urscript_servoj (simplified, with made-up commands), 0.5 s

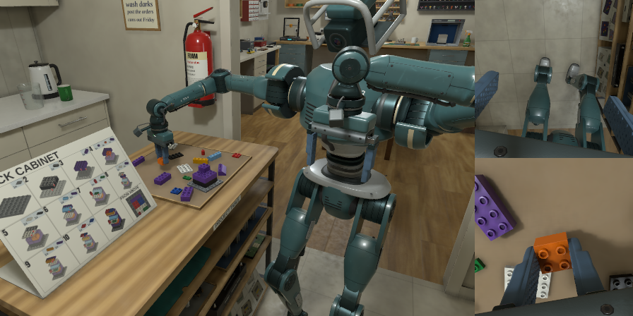R joints 99 102 -110 92 -93 78 -6, 294 -605 62, 1 -1 -100, -5 -100 1, 30. L joints 118 40 -93 108 -64 98 -110, 393 140 302, 0 0 -100, 0 -100 0, 110. Torso joints 427. Base. Camera 989 372 613, -69 -58 -43, -64 77 -1
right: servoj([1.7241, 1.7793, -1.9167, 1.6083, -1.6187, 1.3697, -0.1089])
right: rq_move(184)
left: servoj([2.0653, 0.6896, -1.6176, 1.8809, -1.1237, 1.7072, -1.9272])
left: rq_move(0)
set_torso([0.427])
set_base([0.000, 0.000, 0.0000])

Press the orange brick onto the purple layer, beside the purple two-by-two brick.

right: servoj([1.6930, 1.8303, -1.7958, 2.0494, -1.6454, 1.4904, 0.2183])
right: rq_move(255)
left: servoj([2.0662, 0.6893, -1.6170, 1.8800, -1.1231, 1.7080, -1.9275])
set_torso([0.426])
